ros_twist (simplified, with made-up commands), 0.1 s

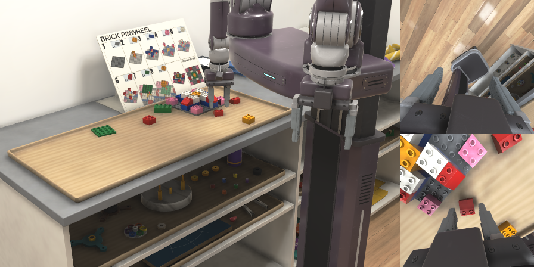R 7 -481 49, 0 -1 -100, -96 27 0, 44. L 187 337 280, 1 1 -100, 71 -71 0, 94. Base. Camera 837 1161 742, -38 -83 -40, -91 42 -1

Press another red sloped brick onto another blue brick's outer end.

right_twist: {linear: {x: -0.002, y: 0.000, z: -0.059}, angular: {x: 0.00, y: 0.00, z: 0.00}}
right_gripper: {position: 0.044}
left_twist: {linear: {x: 0.000, y: 0.000, z: 0.000}, angular: {x: 0.00, y: 0.00, z: 0.00}}
left_gripper: {position: 0.094}
cmd_vel: {linear: {x: 0.000, y: 0.000}, angular: {z: 0.00}}
